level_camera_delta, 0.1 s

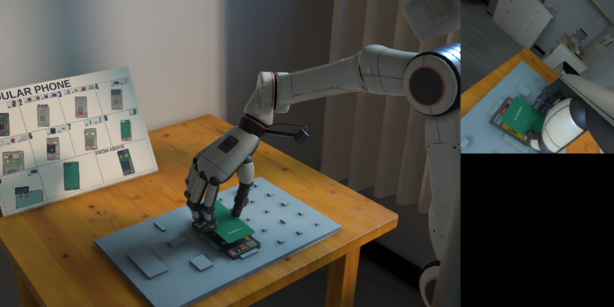R -14 691 1063, -5 100 3, -79 -3 -61, 50, tips 22 32 176, 30 102 178, 6 105 178, -17 98 173, -39 101 155. Camera 1511, 0 45 89, 100 0 0

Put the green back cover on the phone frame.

R504506496500499500485t500505499i500499499m500497499l500500500
